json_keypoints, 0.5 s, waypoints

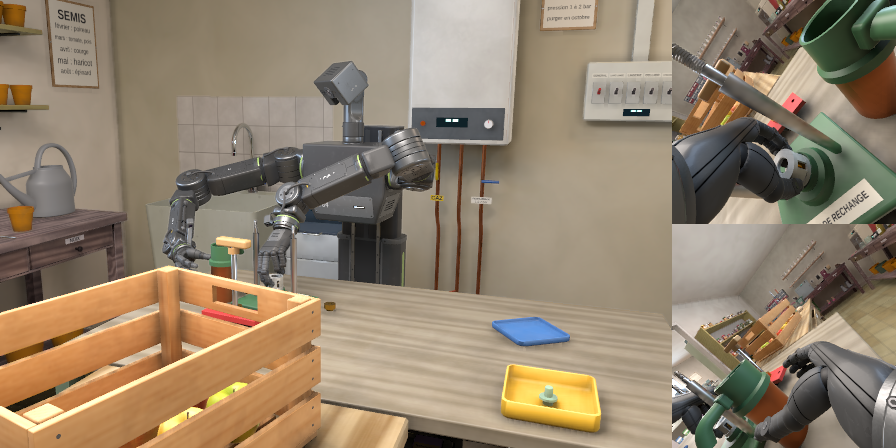R 571 -161 923, 4 100 -7, 100 -4 0, 75, tips 13 -5 104, 17 83 105, 3 83 105, -11 83 102, -23 82 89. L 567 32 907, 4 15 -99, -100 7 -3, 30, tips 13 -17 104, 20 -59 105, 5 -59 105, -9 -36 47, -18 -35 43. Base. Camera 1689 730 1302, -88 -43 -20, -43 90 1
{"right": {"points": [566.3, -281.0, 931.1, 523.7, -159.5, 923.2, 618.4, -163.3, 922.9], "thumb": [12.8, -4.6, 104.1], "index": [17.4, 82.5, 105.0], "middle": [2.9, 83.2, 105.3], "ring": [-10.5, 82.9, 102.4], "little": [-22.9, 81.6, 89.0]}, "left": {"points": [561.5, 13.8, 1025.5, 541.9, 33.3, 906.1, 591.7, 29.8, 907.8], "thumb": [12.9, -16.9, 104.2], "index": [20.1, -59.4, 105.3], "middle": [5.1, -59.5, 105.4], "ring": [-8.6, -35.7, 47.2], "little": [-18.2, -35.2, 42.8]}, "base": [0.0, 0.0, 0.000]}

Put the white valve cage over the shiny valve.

{"right": {"points": [566.2, -277.6, 929.9, 523.4, -156.1, 921.8, 618.5, -159.9, 921.5], "thumb": [12.9, -4.5, 104.1], "middle": [2.9, 83.9, 105.5], "ring": [-10.5, 83.8, 101.7], "little": [-23.2, 82.9, 88.4]}, "left": {"points": [561.9, 13.9, 1021.0, 549.7, 33.0, 901.8, 584.8, 30.5, 903.0], "thumb": [14.0, -30.5, 101.5], "index": [19.0, -51.7, 103.4], "middle": [5.1, -51.7, 102.8], "ring": [-8.9, -35.5, 47.0], "little": [-17.9, -35.2, 42.8]}}
